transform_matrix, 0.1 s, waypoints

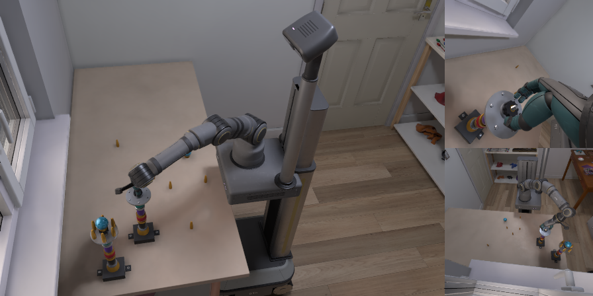R 521 204 284, 0 0 -100, 10 -100 0, 39, tips 12 14 104, 20 65 105, 5 65 105. Base. Camera 467 1190 1453, -17 -69 -70, -98 19 5
matrix: 0.995 0.099 0.002 0.521 0.099 -0.995 0.004 0.204 0.003 -0.004 -1.000 0.284; gripper: 0.039; thumb: 0.012 0.014 0.104; index: 0.020 0.065 0.105; middle: 0.005 0.065 0.105
base: 0.000 0.000 0.000

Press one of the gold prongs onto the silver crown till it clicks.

matrix: 0.994 0.107 0.002 0.521 0.107 -0.994 0.005 0.204 0.003 -0.005 -1.000 0.314; gripper: 0.040; thumb: 0.011 0.013 0.105; middle: 0.005 0.066 0.105
base: 0.000 -0.001 0.000
